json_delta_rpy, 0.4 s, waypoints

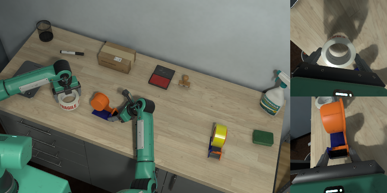R 664 -82 45, -6 72 -69, 98 -8 -17, 57. L 660 160 73, 0 0 -100, 69 -72 0, 103. Camera -157 -453 1475, 56 15 -81, 34 -94 6

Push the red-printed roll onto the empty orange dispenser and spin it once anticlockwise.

{"right": {"position": {"x": -34.1, "y": 5.0, "z": 18.7}, "rotation": {"roll": 0.9, "pitch": 24.7, "yaw": -11.4}, "grip": 0.43}, "left": {"position": {"x": 4.4, "y": -13.2, "z": 59.5}, "rotation": {"roll": -1.6, "pitch": 0.3, "yaw": -20.3}, "grip": 0.84}}
